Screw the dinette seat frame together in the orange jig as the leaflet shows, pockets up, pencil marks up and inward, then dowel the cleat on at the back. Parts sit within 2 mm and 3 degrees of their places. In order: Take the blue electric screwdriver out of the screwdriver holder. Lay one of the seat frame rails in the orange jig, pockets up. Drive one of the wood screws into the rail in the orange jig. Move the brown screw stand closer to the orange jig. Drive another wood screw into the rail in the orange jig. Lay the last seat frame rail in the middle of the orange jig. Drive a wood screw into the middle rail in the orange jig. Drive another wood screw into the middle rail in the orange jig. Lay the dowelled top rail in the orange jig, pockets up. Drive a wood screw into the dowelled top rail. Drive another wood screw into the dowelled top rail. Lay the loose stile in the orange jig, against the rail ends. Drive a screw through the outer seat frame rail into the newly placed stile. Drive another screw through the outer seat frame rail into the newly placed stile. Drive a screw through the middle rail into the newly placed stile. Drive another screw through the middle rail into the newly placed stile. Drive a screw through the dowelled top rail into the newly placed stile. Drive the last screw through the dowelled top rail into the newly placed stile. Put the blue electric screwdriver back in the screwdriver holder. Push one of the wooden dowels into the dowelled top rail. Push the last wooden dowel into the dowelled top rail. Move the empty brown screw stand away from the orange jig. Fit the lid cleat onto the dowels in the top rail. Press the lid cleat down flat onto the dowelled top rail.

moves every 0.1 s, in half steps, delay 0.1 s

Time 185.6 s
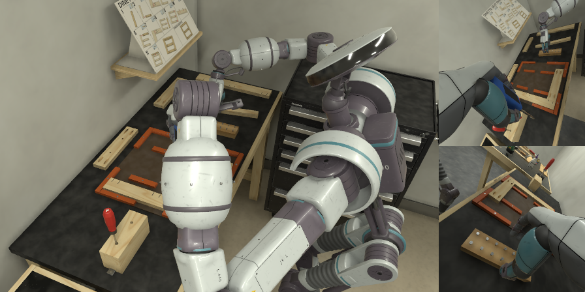C542 R503768604499600500464500407074t522511653i530605655m506605655e620702644 L486672441500600500541500409036t522470653i529414655m506414654e502699339

R515482595496530501500 L508496505
R520492620495540504500
R524496630495544504500e563486498
R526498635495544504500e554484497
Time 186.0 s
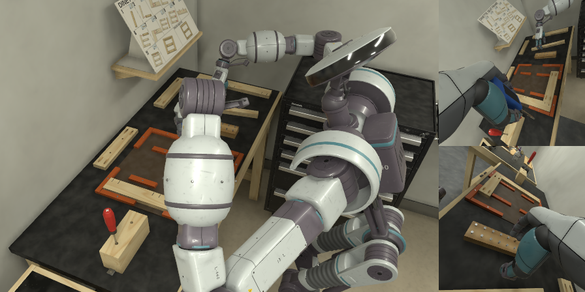C542 R506766624497600497444496417073t522512653i530605655m506604655e631701644 L487671442501600501540500408036t522470653i529414655m506414654e501699340

R524496636496544506500
R527498635496546508500
R529496634498546507500
R532492635498546507500
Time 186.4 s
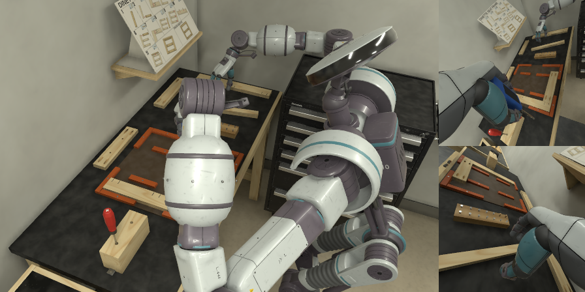C542 R511765655492600495418490443073t522512653i530605655m506604655e641699643 L487671442501600501540500408036t522470653i529414655m506414654e502699340

R532492635498546507500
R531492633499546509500e528492496
R531494631499544509500e522490496
R530492623501542508500e513492500
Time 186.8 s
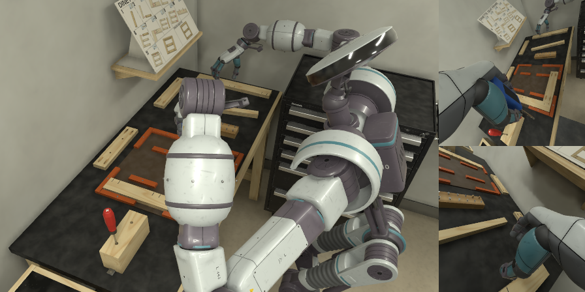C542 R517763680486599496406486469073t522512653i530605655m506604655e646698642 L487671442501600501540500408036t522470653i529414655m506414654e501699340

R527494609500538506500
R519494582501528504500
R514496557501520504500
R506498528
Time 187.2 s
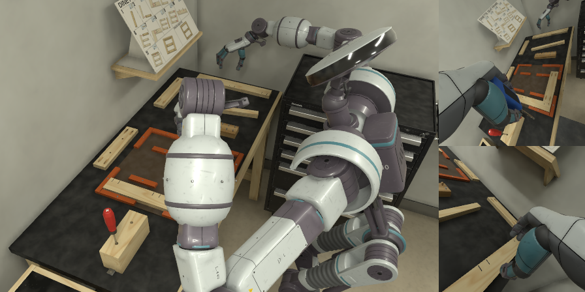C542 R521762701482598498402482492073t522512653i529605655m506604655e647698642 L487671442501600501540500408036t522470653i529414655m506414654e501699340

hold
hold
R499500498502500499500
hold
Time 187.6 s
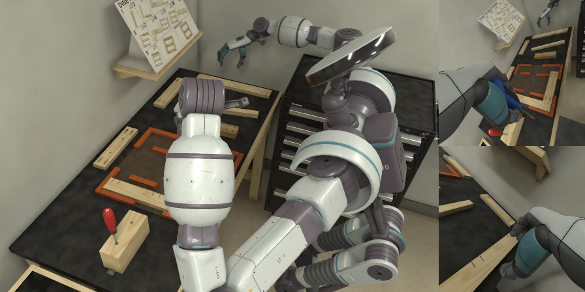C542 R522762703481598500402481494073t522512653i529605655m506604655e647698642 L487671442501600501540500408036t522470653i529414655m506414654e501699340

R500500500
hold
B498498502
B495493505
B490488509
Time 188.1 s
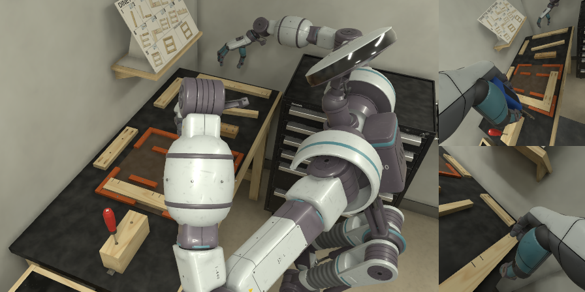C542 R521762703481598500402481494073t522512653i529605655m506604655e647698643 L487672442501600501540500408036t522470653i529414655m506414654e503699340

B486483512
B483478515
B480474518
B477471521
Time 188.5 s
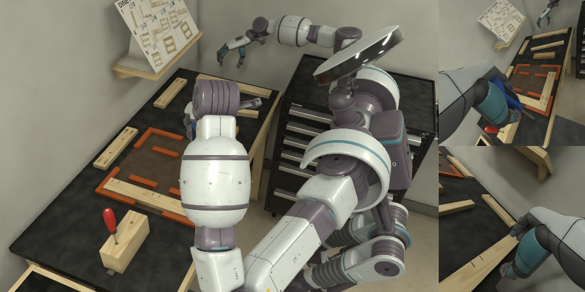C542 R521762704481598499402481490073t522512653i529605655m506604655e650698649 L497671441501600501544500410036t522470653i529414655m506414654e518699340

B474468523
B473465525
R503500501 B471462526
B470461527
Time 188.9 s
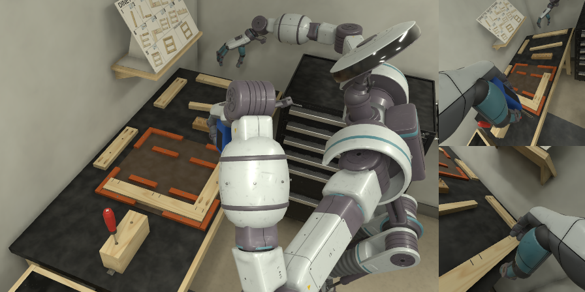C542 R521762705481598498403481483073t522512653i529605655m506604655e653698659 L517671441501600501551500414036t522470653i529414655m506414654e544699342

B469460528
B469460528
B470461528
B471463527
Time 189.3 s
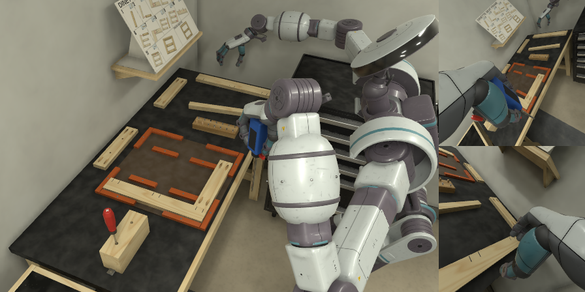C542 R521762706481598496405481475073t522512653i529605655m506604655e656698672 L539671443501600501557500418036t522470653i529414655m506414654e573699346

B473464525
B474467523
B476470521
B479474519
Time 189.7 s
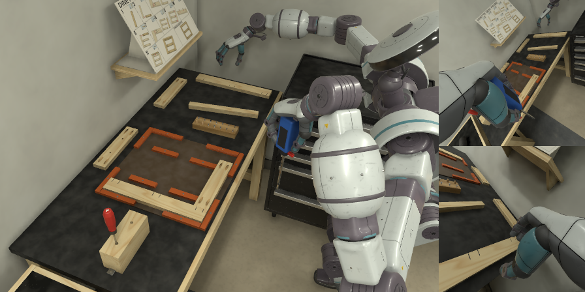C542 R520762707482598495407481469073t522512653i529605655m506604655e657698682 L554671446501600501562500422036t522470653i529414655m506414654e597699352

B483478516
B486482513
B490487509
B494492505
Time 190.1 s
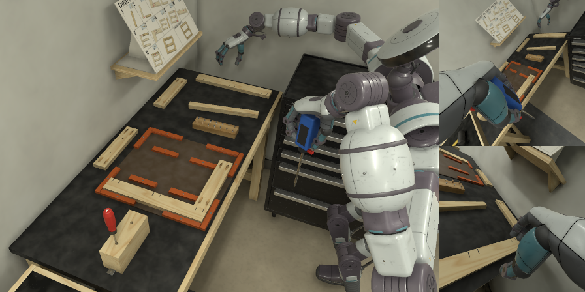C542 R520762708482598494408481465073t522512653i529605655m506604655e658698688 L566671448500600501566500425036t522470653i529414655m506414654e610699356

hold
hold
hold
hold
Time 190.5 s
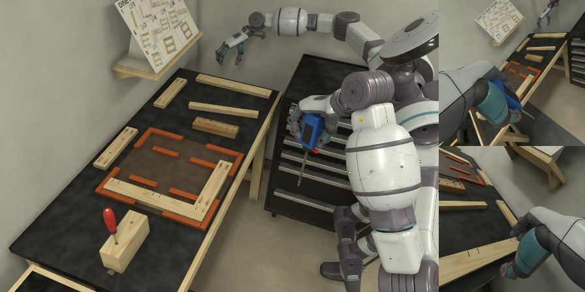C542 R520762708482598494408481465073t522512653i529605655m506604655e658698688 L567671449501600501566500425036t522470653i529414655m506414654e611699356

hold
hold
hold
hold
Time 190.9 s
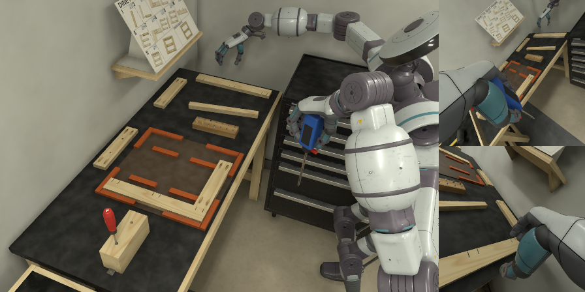C542 R520762708482598494408481465073t522512653i529605655m506604655e658698689 L567671449501600501566500425036t522470653i529414655m506414654e611699356

hold
L493504522
L484512548500502500500
L472522580500504500500e433500537
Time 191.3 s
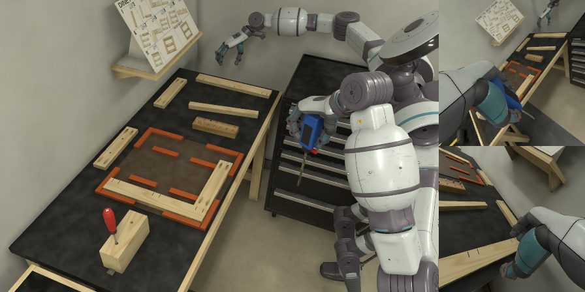C542 R520761708482598494408481465073t522512653i529605655m506604655e658698689 L565673453501600501566500425036t522470653i529414655m506414654e606700359

L463528603500506500500e420496548
L459532617500506500500e402504565
L459534623
L458534626501504502500
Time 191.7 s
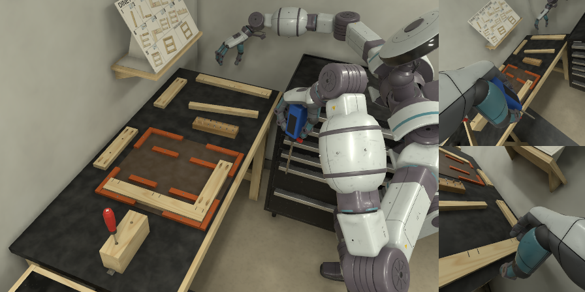C542 R520762708482598494408481465073t522512653i529605655m506604655e658698689 L558679473502600500563499423036t522470653i529414655m506414654e586701372

L460534625
L461536627
L461534627503498501500
L461536627503496501500
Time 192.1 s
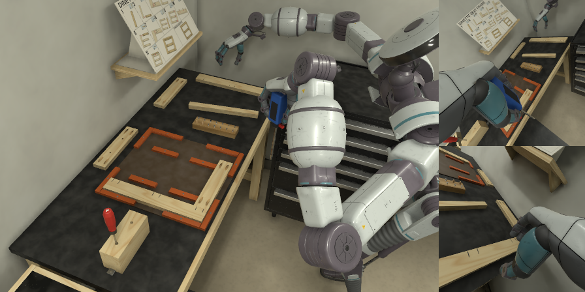C542 R520762708482598494408481465073t522512653i529605655m506604655e658698689 L549686499502600499562498422036t522470653i529414655m506414654e567703392

L463536626501494504500
L463536626501490504500
L463534626503488503500
L465536627503486501500
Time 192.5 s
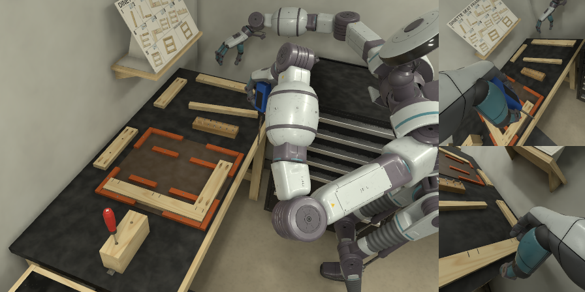C542 R520762708482598494408481465073t522512653i529605655m506604655e658698689 L541694525501600499567498425036t522470653i529414655m506414654e554705414

L465538627501482502500
L465538627501480504500
L465538627503478503500
L467538627503478503500e476498611
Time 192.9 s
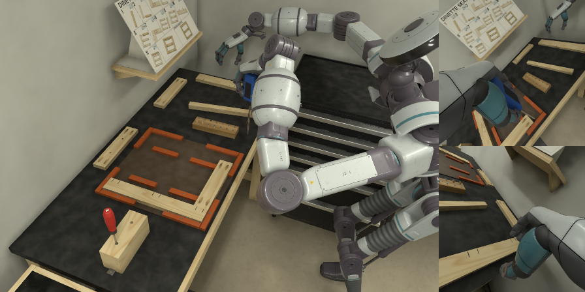C542 R520762708482598494408481465073t522512653i529605655m506604655e658698689 L533703551501600499575498434036t522470653i529414655m506414654e546706438

L467538627501476502500e481494613
L467536627501474504500e486492615
L467536627503474503500e491468603
L469536620501476504500e495462598
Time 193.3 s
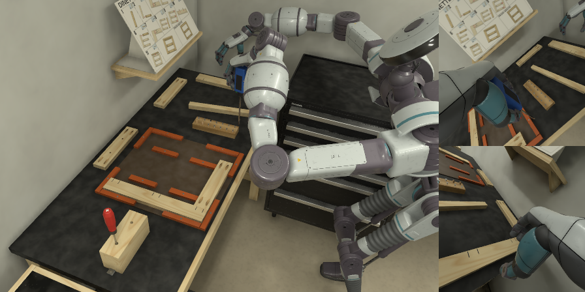C542 R520762708482598494408481465073t522512653i529605655m506604655e658698689 L526711578501600499586498448036t522470653i529414655m506414654e542703461

L472530604501478504500e501474591
L480524580503482501500e504496577
L485514552503488501500e505502549
L492506524e503500525
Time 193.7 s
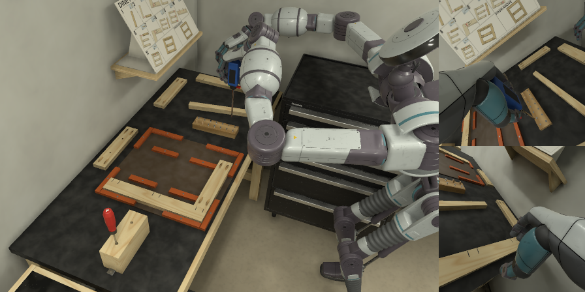C542 R520762708482598494408481465073t522512653i529605655m506604655e658698689 L521717597501600499592498461036t522470653i529414655m506414654e542699478

hold
L499496498503498501500
hold
L501498502501500502500
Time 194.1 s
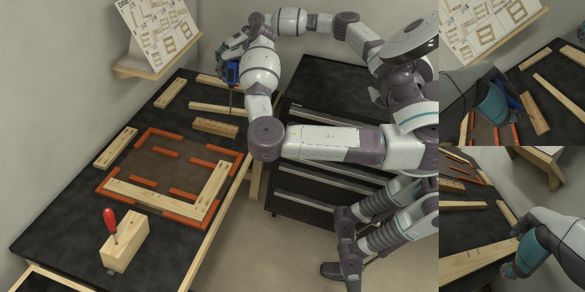C542 R520762708482598494408481465073t522512653i529605655m506604655e658698688 L520718599501600500593499463036t522470653i529414655m506414654e542699479

hold
L499500498
L494516489
L489534483
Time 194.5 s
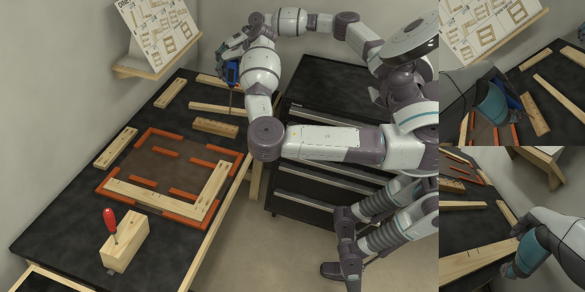C542 R520762708482598494408481465073t522512653i529605655m506604655e658698689 L520718599500600500593500463036t522470653i529414655m506414654e542700478

L486546479
L487546481
L491544488
L498540494e502518487
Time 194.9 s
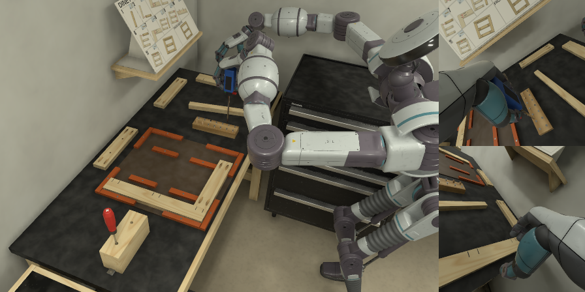C542 R520762708482598494408481465073t522512653i529605655m506604655e658698689 L517728595500600500593500463036t522470653i529414655m506414654e543707473

L501530497
L502518499
L503510501
L501506502
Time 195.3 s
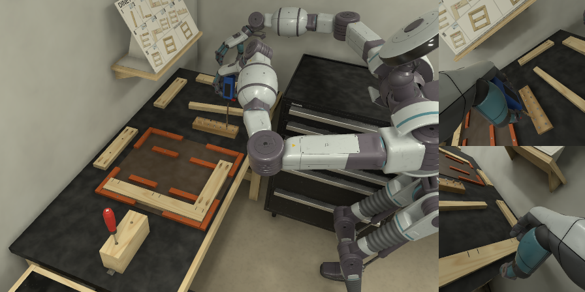C542 R520762708482598494408481465073t522512653i529605655m506604655e658698689 L517734595500600500593500463036t522470653i529414655m506414654e543709472

L498502501
L495502498
L492500496
L494500496
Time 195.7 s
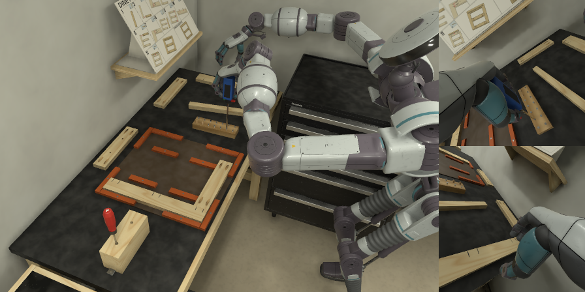C542 R520762708482598494408481465073t522512653i529605655m506604655e658698689 L517735595500600500593500463036t522470653i529414655m506414654e543709472

L499504496
L503508497
L504508501
L505510502
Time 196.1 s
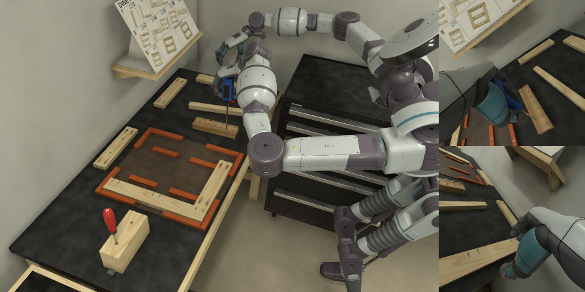C542 R520762708482598494408481465073t522512653i529605655m506604655e658698689 L517735594500600500593500463035t522470653i529414655m506414654e543710471

L503510503
L501508504
L501502502
L500494500
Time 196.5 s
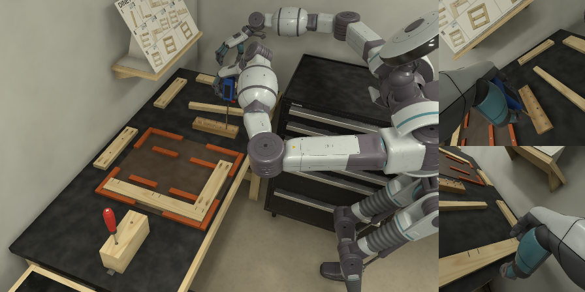C542 R520762708482598494408481465073t522512653i529605655m506604655e658698689 L517735595500600500593500463036t522470653i529414655m506414654e543710472

L500484500
L500472500
L503462501
L503458501
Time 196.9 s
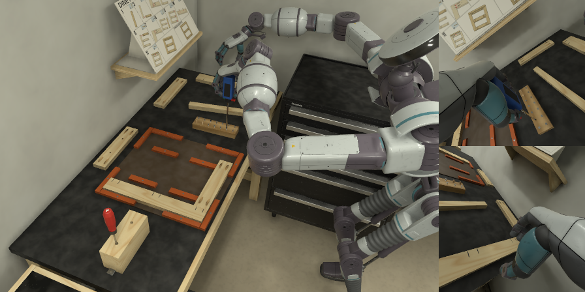C542 R520762708482598494408481465073t522512653i529605655m506604655e658698689 L517730595500600500593500463036t522470653i529414655m506414654e543707473

L500452500e496466506
L499448498
L499462498
hold
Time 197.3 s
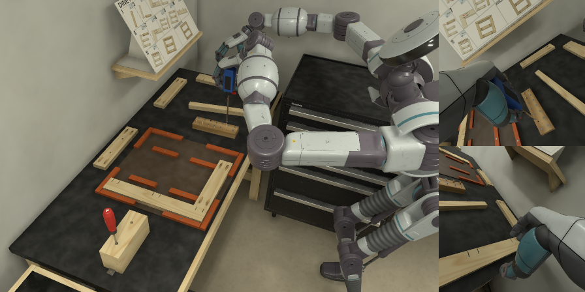C542 R520762708482598494408481465073t522512653i529605655m506604655e658698689 L517722595500600500593500463036t522470653i529414655m506414654e542702474

hold
hold
hold
L499482498496500501500
L501468496492502501500
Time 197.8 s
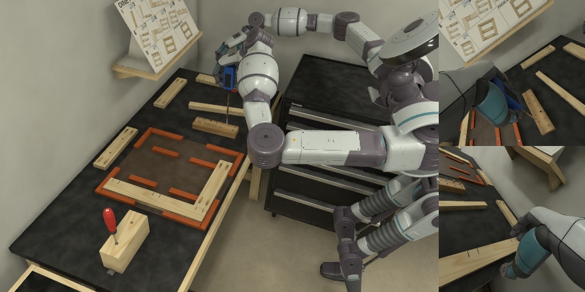C542 R520762708482598494408481465073t522512653i529605655m506604655e658698689 L517721595500600499593500463036t522470653i529414655m506414654e542701474

L503470490486506503500
L503490484476508504500e498442507
L502514476463512505500e499426504
L503530467455514506500e502432510
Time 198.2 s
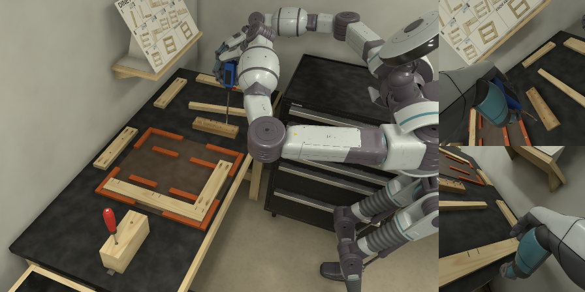C542 R520762708482598494408481465073t522512653i529605655m506604655e658698689 L517718591497599486591497459036t522470653i529414655m506414654e542690476

L505546460451516505500e504434511
L505552456451516505500e505442513
L504556447449518506500e505460513
L509564443449518506500e505464515
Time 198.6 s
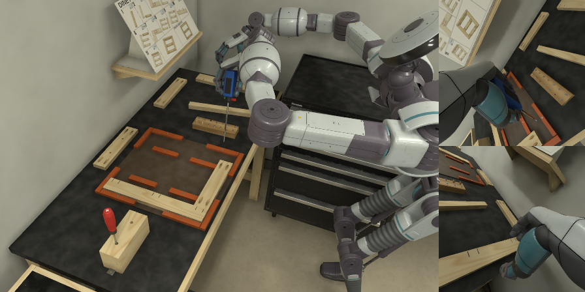C542 R520762708482598494408481465073t522512653i529605655m506604655e658698689 L518727581490588454586484452036t522470653i529414655m506414654e543679478

L507568436450518508500e507456512
L506570428450516508500e505468509
L505574420449516506500e502492506
L505578413451516505500e499506496
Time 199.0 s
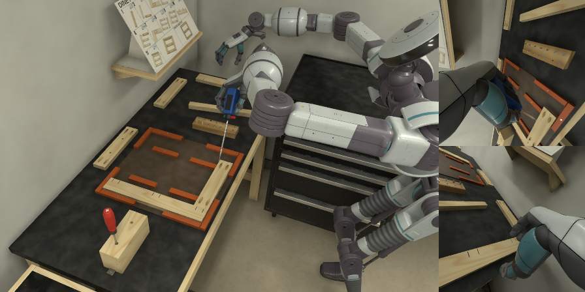C542 R520762708482598494408481465073t522512653i529605655m506604655e658698689 L519743563477561424580468450036t522470653i529414655m506414654e544674480

L502582406451518505500e498510494
L501584402453516504500e497516491
L498584411462512505500e496522489
L497584427472508504500e495532493
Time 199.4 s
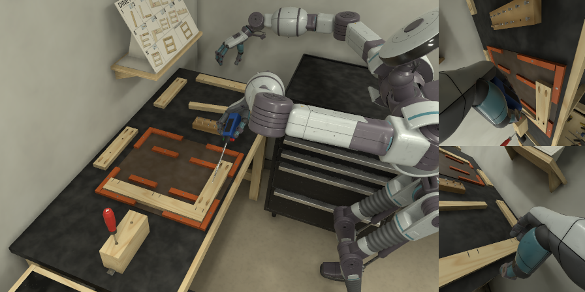C542 R520762708482598494408481465073t522512653i529605655m506604655e658698689 L518757545467535412576455454036t522470653i529414655m506414654e543677478

L496568453484506502500e497530497
L497550475
L497522492
hold
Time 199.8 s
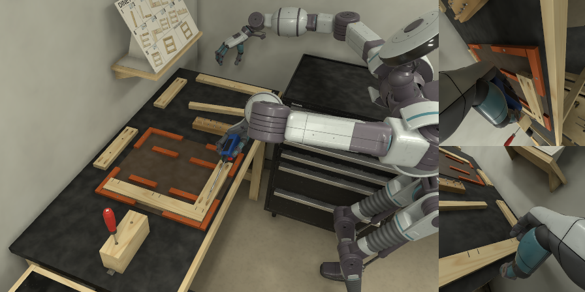C542 R520762708482598494408481465073t522512653i529605655m506604655e658698689 L517770536464525410576452456036t522469653i529414655m506414654e542682477

L501500502
hold
hold
hold
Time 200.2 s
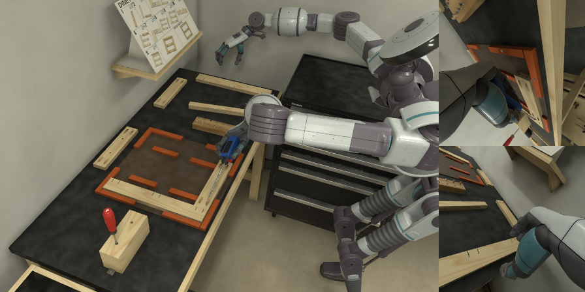C542 R520762708482598494408481465073t522512653i529605655m506604655e658698689 L517770536464525410575452456036t522469653i529414655m506414654e542682477

L500508494
L500518487
L494520479
L490514474
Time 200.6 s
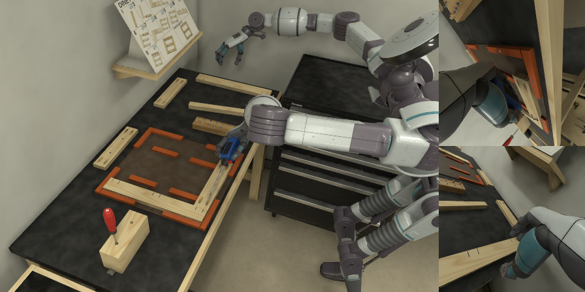C542 R520762708482598494408481465073t522512653i529605655m506604655e658698689 L517773534464525410575452456036t522469653i529414655m506414654e542684476

L486510467
L485508463e498494471
L485506463
L487504471
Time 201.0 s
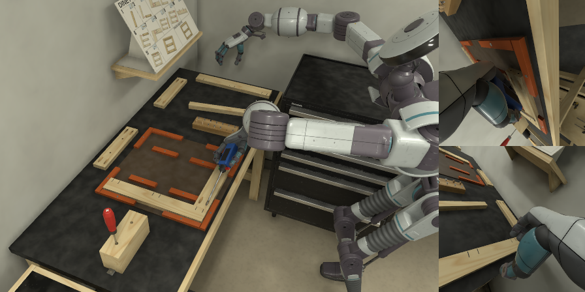C542 R520762708482598494408481465073t522512653i529605655m506604655e658698689 L514775528463526411575452455035t522469653i529414655m506414654e542683471

L487506471
L487506471
hold
L487506471
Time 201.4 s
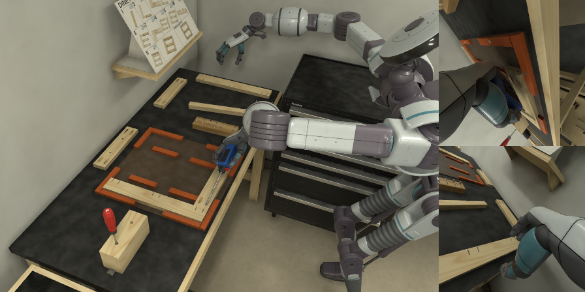C542 R520762709482598494408481465073t522512653i529605655m506604655e658698689 L514775528463526411575452455035t523469653i529413655m506414654e542683470

hold
L487506469
hold
L484506468
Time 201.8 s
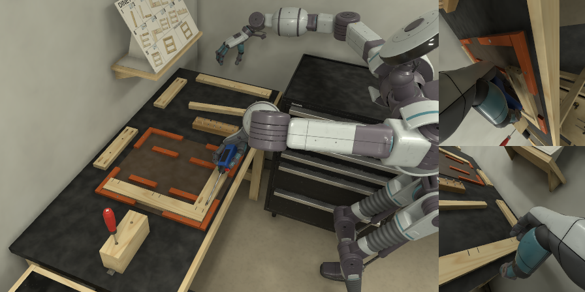C542 R520762709482598494408481465073t522512653i529605655m506604655e658698689 L514775527463526411575452455035t524469653i529413655m506414654e542683469

hold
hold
L484508468
hold
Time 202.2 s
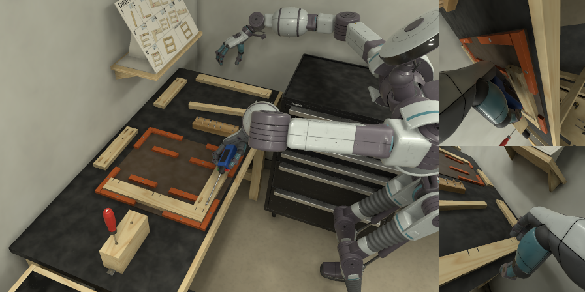C542 R520762709482598494408481465073t522512653i529605655m506604655e658698689 L514775527463526411576452455035t524469653i529413655m506414654e542683469

L486506467
L486506467
L484506468
hold
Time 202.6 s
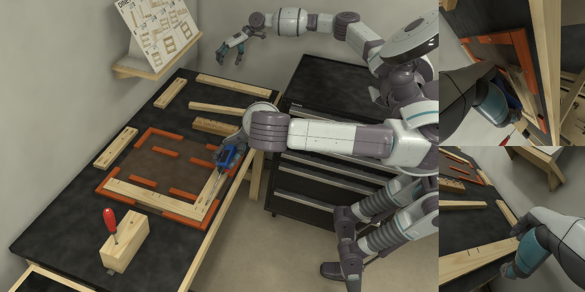C542 R520762709482598494408481465073t522512653i529605655m506604655e658698689 L513775527463526411576452455035t525469653i529413655m506415654e542683468

L484506468
hold
L486506467
L486508467
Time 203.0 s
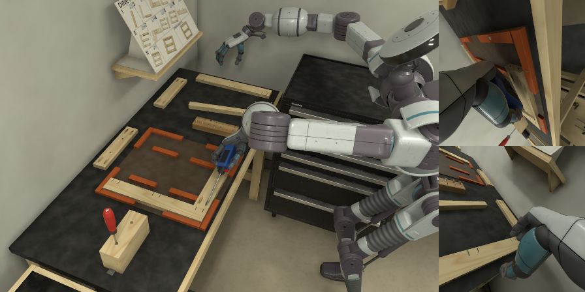C542 R520762709482598494408481465073t522512653i529605655m506604655e658698689 L513774526464526411576452455035t526469653i529413655m506415654e542683468

L484508468
L484508468
L483506466
hold
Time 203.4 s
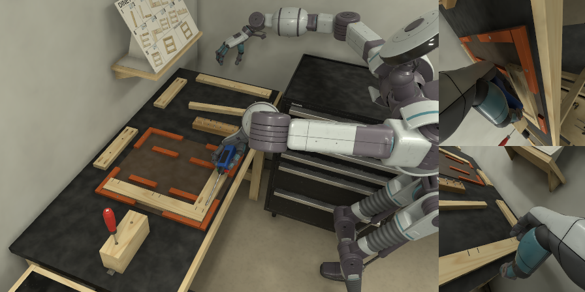C542 R520762709482598494408481465073t522512653i529605655m506604655e658698689 L513774526464526411576453455035t527470653i529413655m506416654e542683467

L486508467
L486510467
L486508467
L485508465
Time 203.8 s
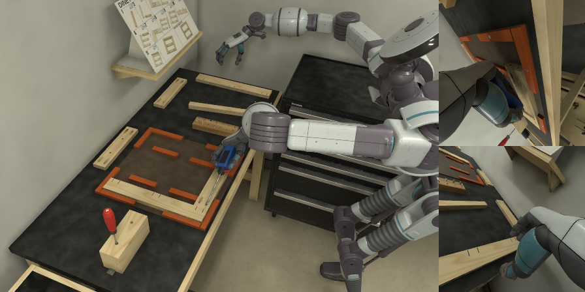C542 R520762709482598494408481465073t522512653i529605655m506604655e658698689 L513774526464526411576453455035t528469653i529413655m506416654e542683467

hold
hold
L483508466
hold
